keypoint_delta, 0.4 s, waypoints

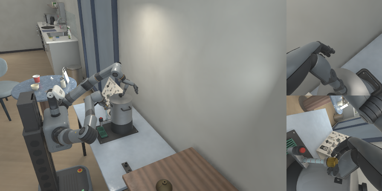R -294 845 1403, 48 82 31, -54 -1 84, 33, tips 17 22 123, 26 72 124, 6 72 124, -13 42 61. L -92 736 1439, 0 100 0, -93 0 -38, 96, tips 17 13 122, 29 -106 123, 6 -107 125, -18 -107 121. Base. Camera 1115, 1 46 89, 100 -2 0

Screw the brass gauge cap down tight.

R527500476462500570433500525t500501500i500500500m500499500r500499505 L500500500 B500500500
